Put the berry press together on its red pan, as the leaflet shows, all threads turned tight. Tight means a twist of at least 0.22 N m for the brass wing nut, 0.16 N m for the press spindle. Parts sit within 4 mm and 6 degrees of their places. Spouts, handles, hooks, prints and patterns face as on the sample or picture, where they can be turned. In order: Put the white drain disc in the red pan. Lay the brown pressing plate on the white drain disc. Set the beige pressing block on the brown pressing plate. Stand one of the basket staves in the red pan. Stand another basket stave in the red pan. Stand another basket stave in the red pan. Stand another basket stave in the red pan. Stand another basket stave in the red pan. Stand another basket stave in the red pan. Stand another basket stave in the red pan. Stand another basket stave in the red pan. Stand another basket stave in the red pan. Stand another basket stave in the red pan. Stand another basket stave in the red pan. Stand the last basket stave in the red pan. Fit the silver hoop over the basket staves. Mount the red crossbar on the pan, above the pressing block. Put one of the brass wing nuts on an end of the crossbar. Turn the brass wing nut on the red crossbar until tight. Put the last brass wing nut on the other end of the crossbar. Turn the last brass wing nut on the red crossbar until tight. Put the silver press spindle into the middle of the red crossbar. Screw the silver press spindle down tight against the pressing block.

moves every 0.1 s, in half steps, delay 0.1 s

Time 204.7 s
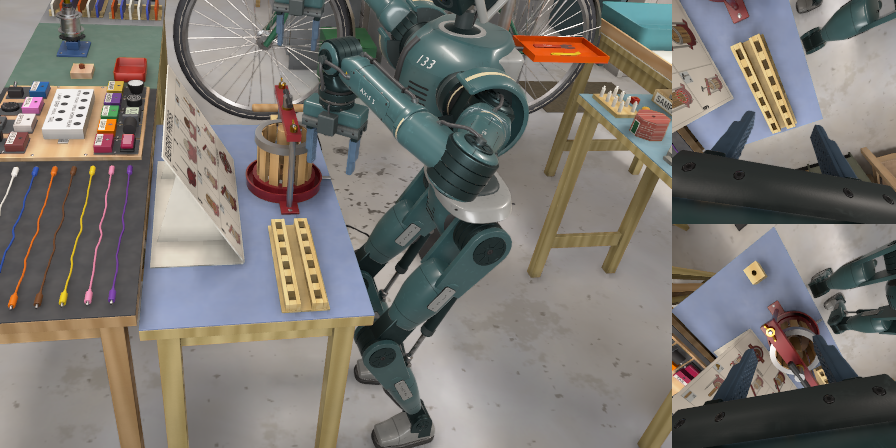C536 R489642616500600501599500485070e511603686 L511657508501600501592500461070e557619451

hold
hold
hold
hold
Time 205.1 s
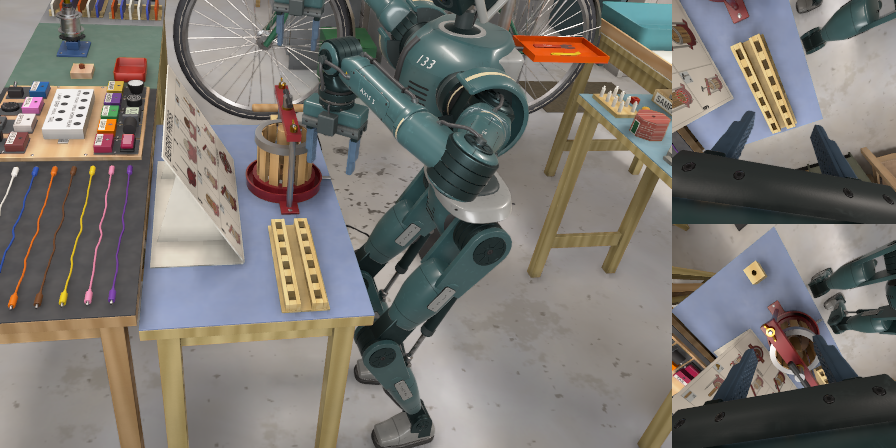C536 R489642616500600501599500485070e511603686 L511657508501600501592500461070e557619451

done
